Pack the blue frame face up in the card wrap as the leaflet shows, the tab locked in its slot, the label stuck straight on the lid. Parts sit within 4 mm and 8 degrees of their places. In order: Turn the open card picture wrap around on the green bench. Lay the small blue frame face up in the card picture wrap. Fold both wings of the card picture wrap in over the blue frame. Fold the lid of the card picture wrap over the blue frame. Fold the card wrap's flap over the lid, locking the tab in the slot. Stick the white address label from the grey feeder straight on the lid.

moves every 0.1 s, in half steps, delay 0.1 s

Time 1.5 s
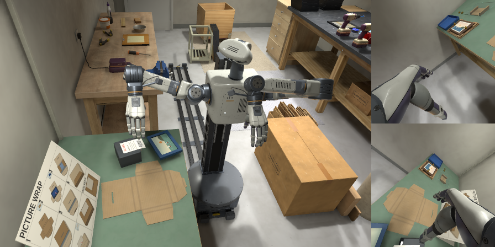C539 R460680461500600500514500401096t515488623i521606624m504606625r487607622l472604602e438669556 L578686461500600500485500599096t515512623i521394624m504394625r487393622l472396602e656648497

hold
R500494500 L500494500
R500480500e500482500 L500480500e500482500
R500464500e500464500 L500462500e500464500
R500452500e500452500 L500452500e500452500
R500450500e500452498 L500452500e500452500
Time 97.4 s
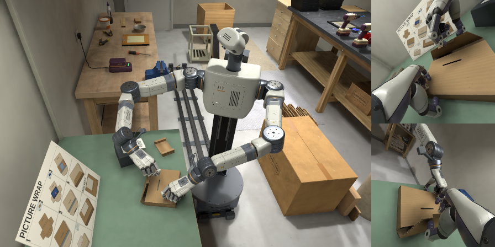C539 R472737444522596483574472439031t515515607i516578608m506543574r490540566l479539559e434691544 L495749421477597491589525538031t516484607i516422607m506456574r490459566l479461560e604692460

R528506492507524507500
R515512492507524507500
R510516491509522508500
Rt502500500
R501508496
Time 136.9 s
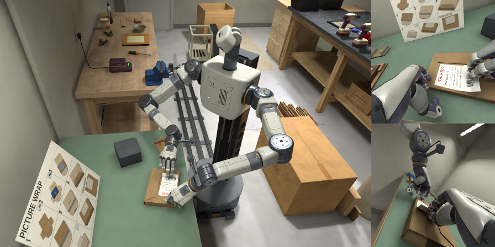C539 R491740446492575434491434426000t515542624i524553625m507553624r490542556l478541551e452727567 L500747420490595530587494550031t516484607i516421608m506456574r490459566l479461560e605684439

Li499498501
hold
hold
L501492516495500495500
L500478536487500490500
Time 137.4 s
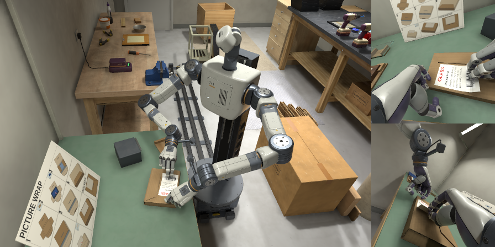C539 R491740446493575435491434425000t515542624i524553625m507553624r490542556l478541551e452726567 L500747420490595530587494550031t516484607i516421608m506456574r490459566l479461560e605684439

L501480567484502487500i500500501
L503492584486502488500i500502499
L502506565491502490500e492480501
R500500500 L497514532e490492500
L496520512e490500500
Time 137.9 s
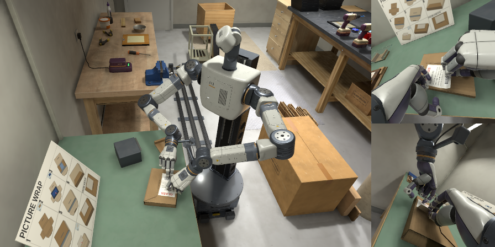C539 R491740446493575435491434425000t515542624i524553625m507553624r490542556l478541551e452726567 L501745434499598519586491550031t516484607i516421608m506456574r490459566l479461560e604677439

L497520504
L498512488
L498508473
L498508463
L498506461502498500500
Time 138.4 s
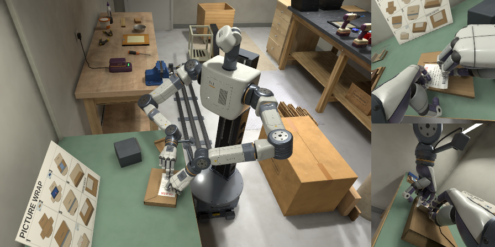C539 R491740446493575435491434425000t515542624i524553625m507553624r490542556l478541551e452726567 L500747434499598519587491549030t516484607i516423606m506456574r490459566l479461560e602678439

L501508470508498503500
L503510480515498508500i499497502
L504512488521498509500i499496502
L506512491523498510500
L505512493515498507500i499495503
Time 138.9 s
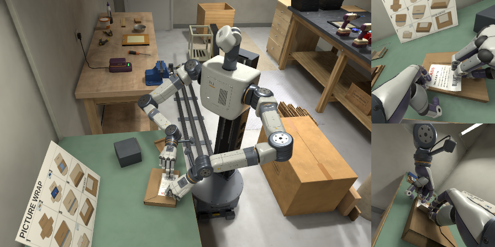C539 R491740446493575435491434425000t515542624i524553625m507553624r490542556l478541551e452726567 L500747428493596527587492549029t516484607i516424606m506456574r490459566l479461560e604682439

hold
Li498494503
Li498493503
hold
Li497492504
hold
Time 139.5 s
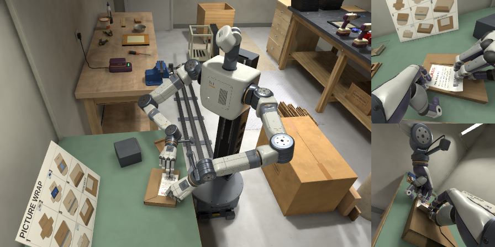C539 R491740446493575435491434425000t515542624i524553625m507553624r490542556l478541551e452726567 L500747428489594533587493549030t516484607i517424606m506456574r490459566l479461560e606684439

Li497492504
L503514496i497491503
Rt501508497i499497499m499497499
R498500498t501500500i500499500m500499500
R499500496504500499500t500498500i500502500m500502500 Li497490503
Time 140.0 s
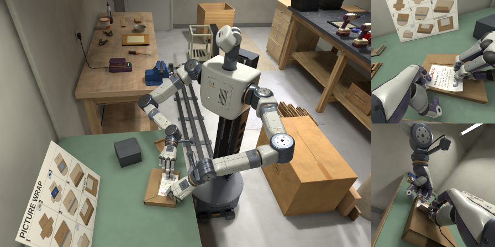C539 R491740446493575435491434425000t515542624i524553625m506553625r490542556l478541551e452726567 L500747428489594533587493549030t516484607i516423607m506456574r490459566l479461560e606684439

R499498494508500499500t500496500i500504500m501504500
R499498496514500498500t500490500i501513500m500511500r500499502l500499501
R498500500521500497500t500488500i500510500r500497503l500498505
R499498506523500498500t500488500r500499506 Li497490504
R500496514518500499500t500491500r500499504
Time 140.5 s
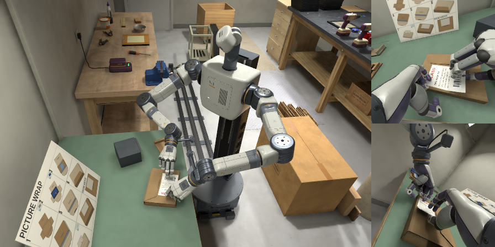C539 R491740446494582443490443418017t515532624i524564625m507563625r490540559l478540554e451722564 L500747428489594533587493549030t516484607i516423607m506456574r490459566l479461560e606684439

R503494521514500498500t499492500r500500503l501500502 Li497489504
R500496522512500498500t499493500r500500502l501500502e486470502
R500494522517500497500r500500502e484464497
R499496518523500498500t499502500r500500502l500500502
R500498510523498498500t500505500r500500502l500500502
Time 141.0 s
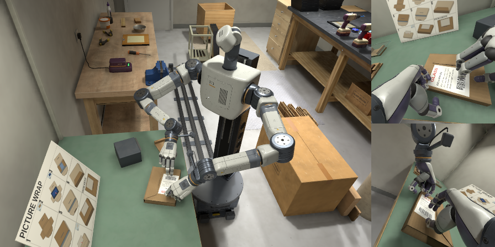C539 R491740452495589455489455411026t515524624i524565625m507564625r490540564l479539557e447714563 L500747428489594532587493550031t516484607i516420608m506456574r490459566l479461560e606684439

Rr500500502
R498502500 Li498492502
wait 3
Li498493502
hold
Li498493503
R497504495
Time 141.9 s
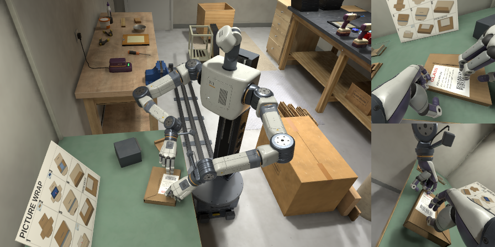C539 R491739453496592462490462408021t515529624i524565625m507564625r490540566l478539559e446710561 L500747428489594532587493550031t516484607i516421607m506456574r490459566l479461560e606684439

Li498493503
Li498494503
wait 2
R498496489515492496500 L502518500507500497500
R495490483527484494500 L504522503508500499500i498494503
R492486474534480493500
